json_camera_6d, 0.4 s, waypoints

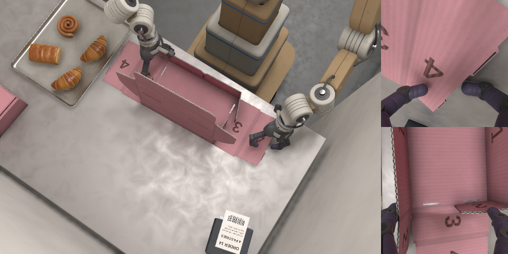R -104 -194 1359, 14 45 88, -57 76 -30, 126, tips 0 -74 146, 0 74 146. L 243 67 1365, -28 51 81, 96 12 25, 44, tips 0 31 130, 0 -30 130. Base. Camera 1360, -1 -22 -98
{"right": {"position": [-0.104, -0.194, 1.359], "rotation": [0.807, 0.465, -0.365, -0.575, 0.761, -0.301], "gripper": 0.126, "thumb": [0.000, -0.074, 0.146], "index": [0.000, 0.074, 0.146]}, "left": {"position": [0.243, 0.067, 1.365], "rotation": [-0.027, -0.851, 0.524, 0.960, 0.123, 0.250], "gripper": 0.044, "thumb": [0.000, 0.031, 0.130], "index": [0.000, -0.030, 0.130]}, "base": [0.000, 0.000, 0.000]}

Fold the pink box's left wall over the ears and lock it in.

{"right": {"position": [-0.102, -0.197, 1.368], "rotation": [0.804, 0.470, -0.364, -0.572, 0.778, -0.259], "gripper": 0.118, "thumb": [0.000, -0.075, 0.146], "index": [0.000, 0.051, 0.153]}, "left": {"position": [0.229, 0.052, 1.367], "rotation": [-0.027, -0.851, 0.525, 0.960, 0.124, 0.250], "gripper": 0.044, "thumb": [0.000, 0.031, 0.130], "index": [0.000, -0.030, 0.131]}, "base": [0.000, 0.000, 0.000]}
